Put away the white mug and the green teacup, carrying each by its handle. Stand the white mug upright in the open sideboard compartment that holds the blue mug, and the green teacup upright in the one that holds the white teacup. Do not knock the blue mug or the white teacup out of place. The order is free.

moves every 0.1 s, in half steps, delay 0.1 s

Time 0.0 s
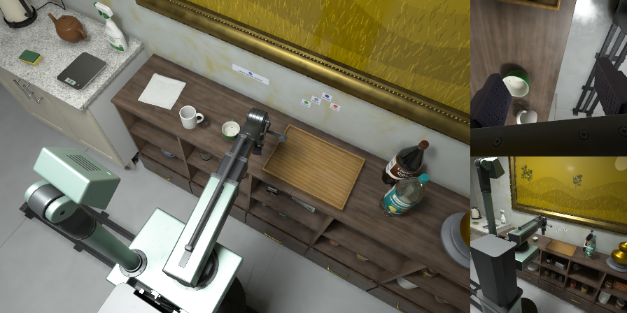C562 R521804431509599506480507402094e506755405

hold
R503500500
R518498496504504495500
R540498490506512489500
R567494481509520482500
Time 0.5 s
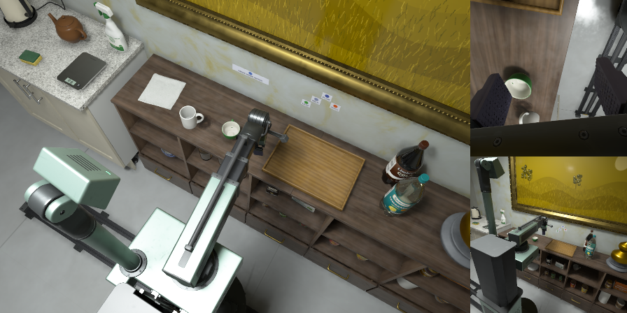C562 R525803430513599507476510403094e508755404

R595490471513526472500
R617482458517532465500
R635472444519536459500
R651460426522538451500
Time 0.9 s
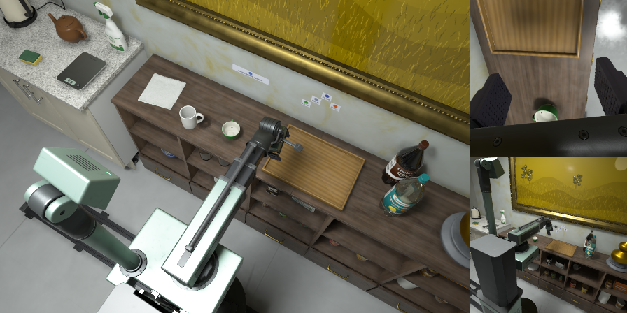C562 R550800421539591513459529413094e518755394

R660446408526538447500
R659432390528536441500
R653418375527532435500
R638408364526526432500
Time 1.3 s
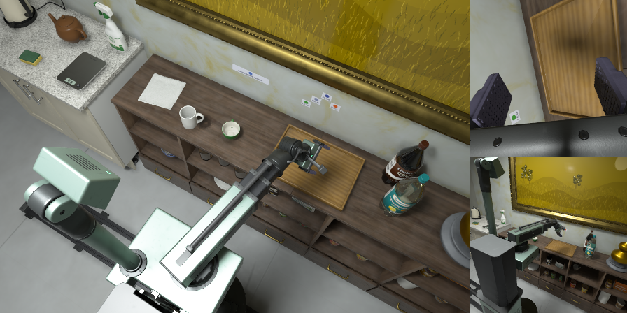C562 R581788401572568514457559432094e527755379

R619398357524516433500
R595396359515504434500
R572398369504490438500
R550410387490476444500
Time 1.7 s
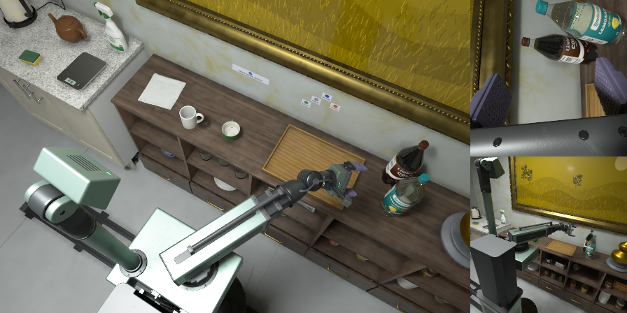C562 R607765367597520517493583444094e538755347

R531428410477468450500
R513448430465462456500
R501468443456458462500
R489484442454456465500
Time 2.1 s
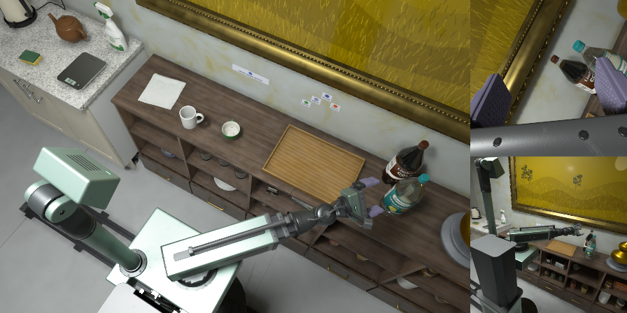C562 R610754353592498539530567432094e541755330

R476494449456458469500
R466508452458460473500
R457518450460460477500
R451524448462462481500
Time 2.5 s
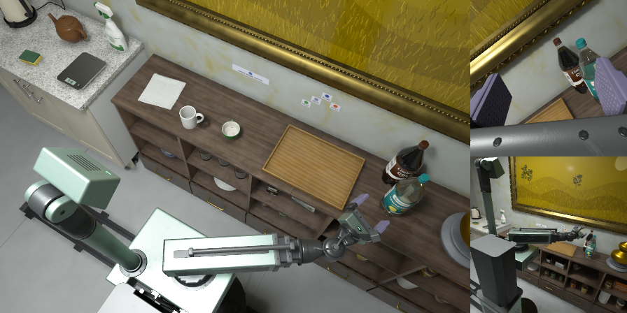C562 R604754341574497567564532430094e543755310

R447528450465464486500
R448530453469466491500
R449530454475470493500
R451528458478472496500
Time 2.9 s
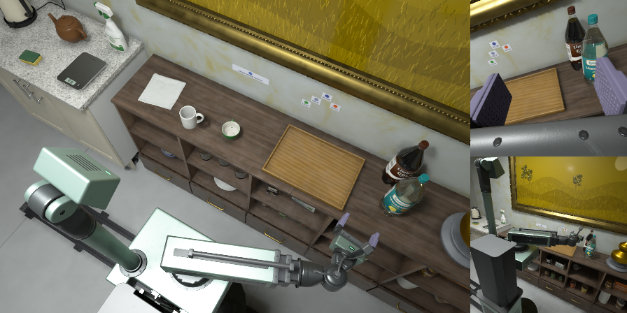C562 R592760330554509584583509445094e542755295

R455524463481476498500
R463518469486482499500
R473516477490486500500
R482510487494490501500
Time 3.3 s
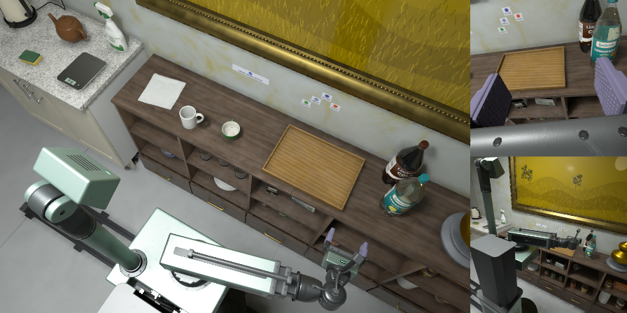C562 R583764322540519590591501459094e539755285

R492506494497494500500
hold
hold
hold
R500500500
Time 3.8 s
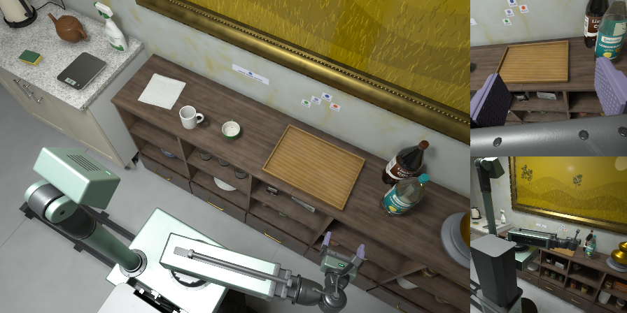C562 R581765321537521591593500462094e539755283

R500502500
R500506500
R500514500e500514500
R500524500e500524500
R500534500e500534500
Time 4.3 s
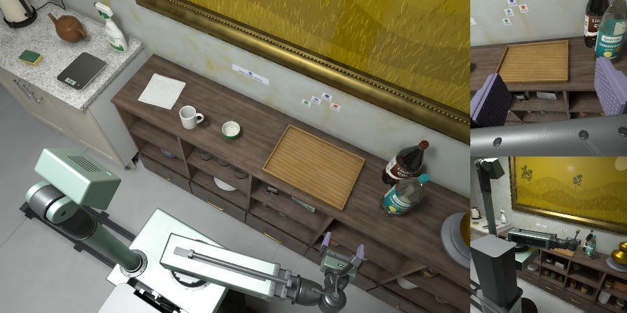C562 R581767320537521591593500462094e539757283

R500542500e500540500
R500548500e499542502
R500554500e499544502
R500556500e499542502
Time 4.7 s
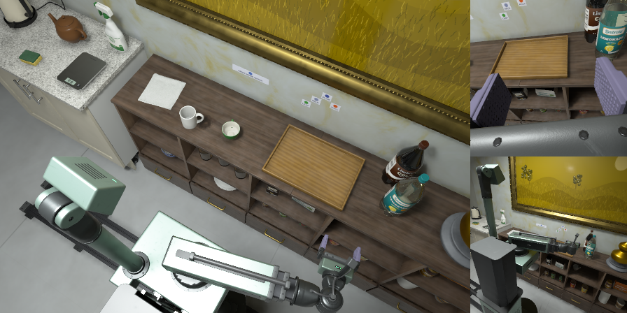C562 R581776320537521591593500462094e539765283

R500554500e499542502
R500550500e500542500
R500548500e500542500
R500550500e500542500
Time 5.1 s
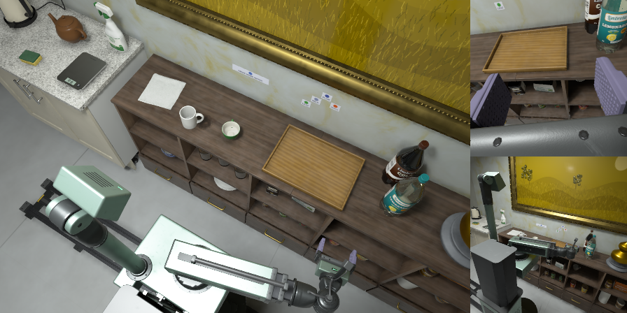C562 R581786320537523590593500462094e539775283

R500550500e500542500
R500550500e500542500
R500550500e500542500
R500550500e500542500
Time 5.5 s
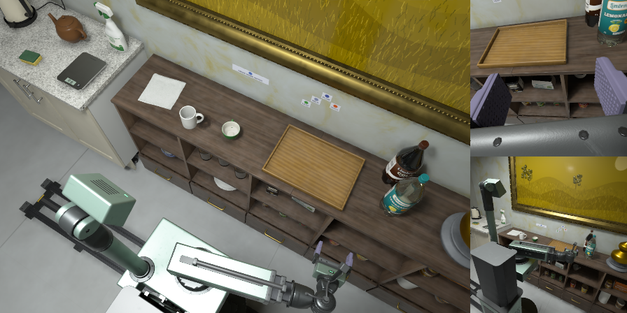C562 R581796320537523590593500462094e539785283

R500550500e500542500
R500548500e500542500
R500548500e500542500
R500550500e500542500
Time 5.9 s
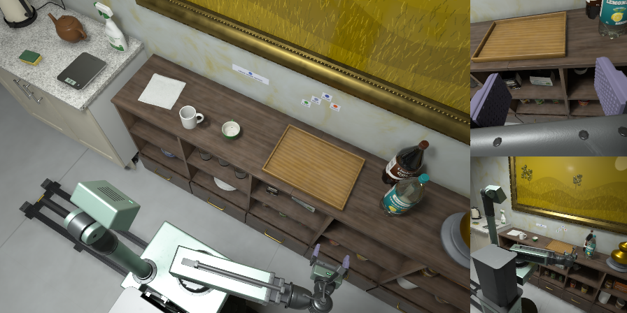C562 R581806320537523590593500462094e539795283

R500548500e500542500
R500548500e500542500
R500550500e500542500
R500550500e500542500
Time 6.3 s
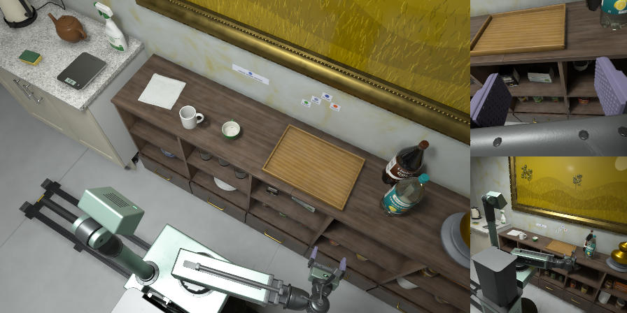C562 R581817320537522590593500462094e539808283

R500548500e500542500
R500548500e500542500
R500546500e500542500
R500538500e498542499
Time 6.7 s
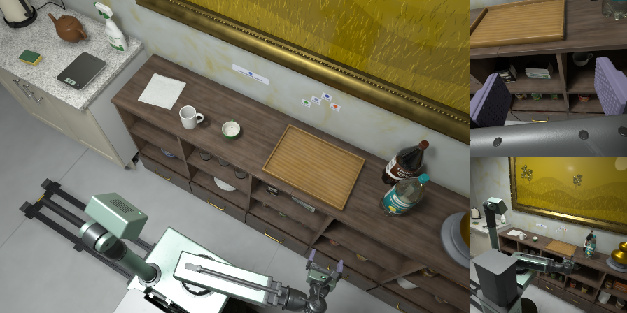C562 R581827321537522590593500462094e539818283

R500528500e498534499
R500518500e500518500
hold
hold
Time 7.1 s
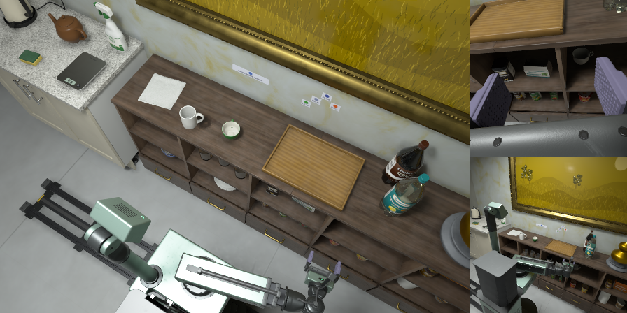C562 R581833321537521591593500462094e539823283

hold
hold
R493500512500496500500
R484502528498488499500
R471504551497478500500
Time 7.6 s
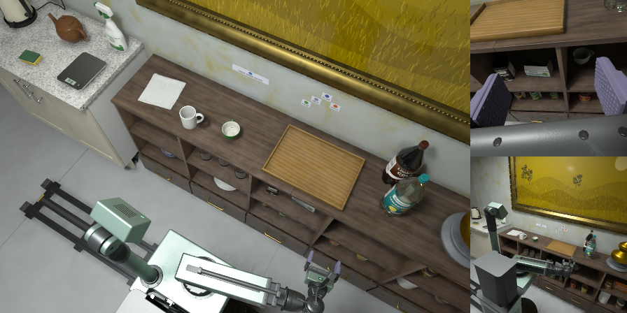C562 R581833322536521591593500463094e539823284

R461504568499470502500
R452502579497466500500
R449504584497464500500
R446504584497462500500
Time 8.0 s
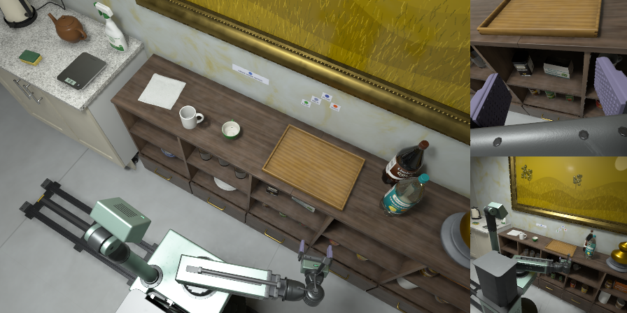C562 R573834336516523596599500483094e540822293

R444504583500462500500
R440504585500464500500
R438506586497464500500
R434504583497464500500
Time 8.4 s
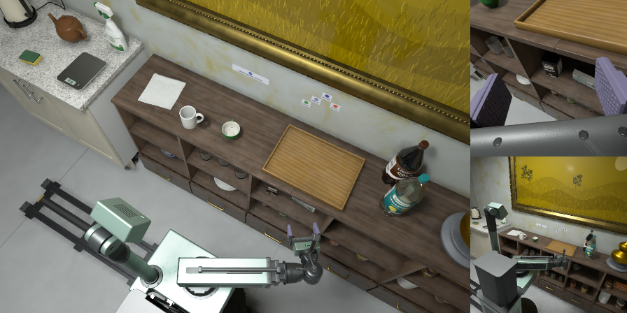C562 R558835357486524596599500515094e540823312

R431502581498464499500
R428504578498464499500
R426504577498466499500
R425504576498468499500
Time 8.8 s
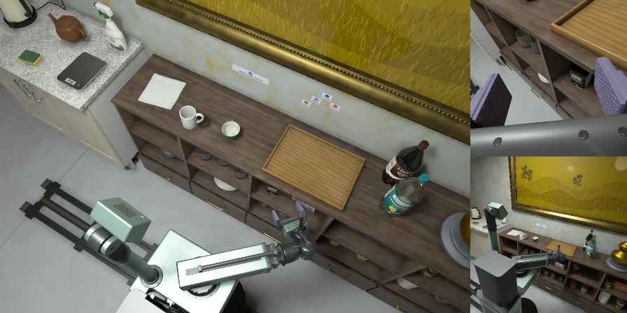C562 R545836373464526589593500538094e538823324

R421504571498468499500
R418504566498468499500
R414504563498470499500
R412504559498470499500
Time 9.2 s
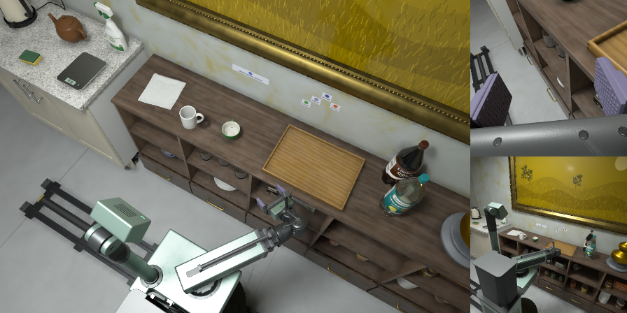C562 R528837390443528577581500559094e533823341

R409502554498470499500
R405502549498472499500
R403504545498472499500
R404504540498472499500
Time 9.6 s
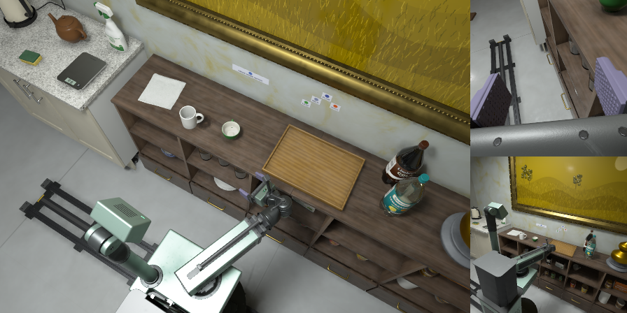C562 R507837402428530562565500576094e523823356

R403504539498474499500
R403504542500476497500
R407504547500476497500
R412504554498478499500
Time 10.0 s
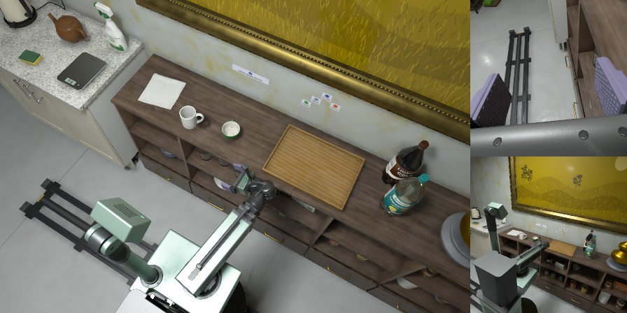C562 R486839411417532546549500587094e511823369

R418504561498482499500
R430504572500486497500
R442504584500488497500
R457502593500490497500
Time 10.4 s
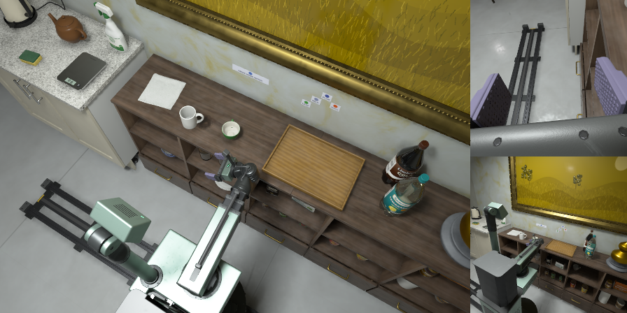C562 R466840427412535532535500594094e498823391

R469502600500494497500
R481502604
R490502606500498500500
R496502608500498500500
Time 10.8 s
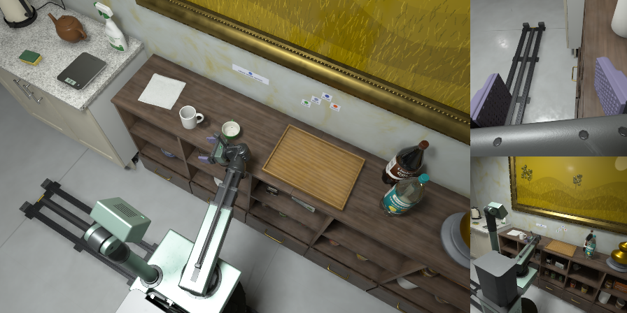C562 R460840449411537528530500595094e496822415

R501502608
R503502605
R507502600501502498500
R508502586
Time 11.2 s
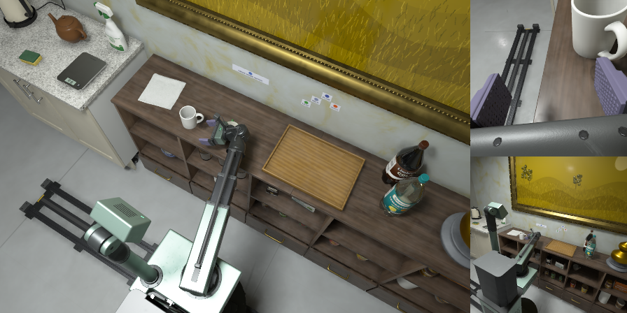C562 R460841470411537527529501596094e497823432

R506500568
R505502546
R502502527
R502500511
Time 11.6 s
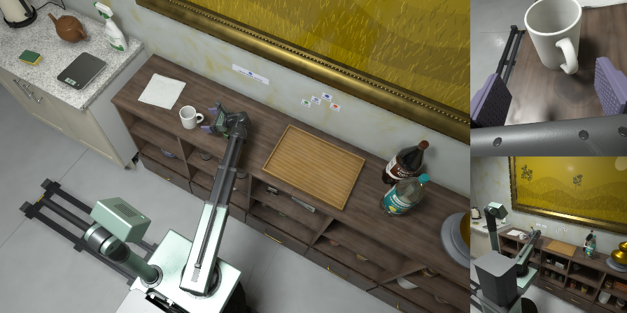C562 R461841485412538527529500596094e498823447

hold
hold
hold
hold
R488502503498500499500
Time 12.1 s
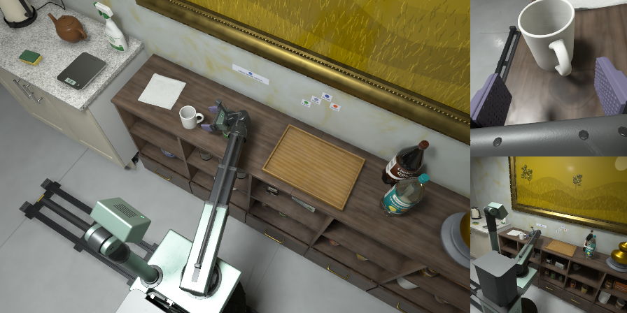C562 R461841486412538528530500595094e498823449

R472506507498502496495
R452514511497506490500
R442520514495506486490
R467530510493504480500
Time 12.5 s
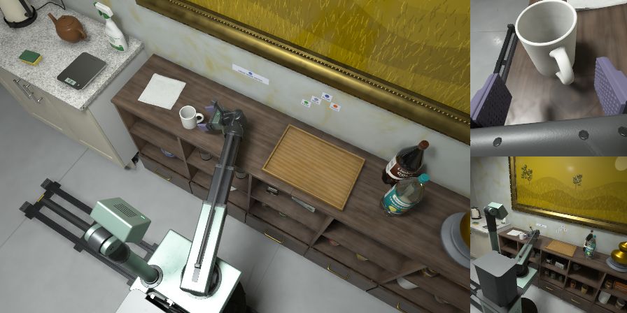C562 R453843488414542529532500595094e489823450

R500536503493500477485
R512532501493496480500
R508526503495496484495
R500514503496498489500
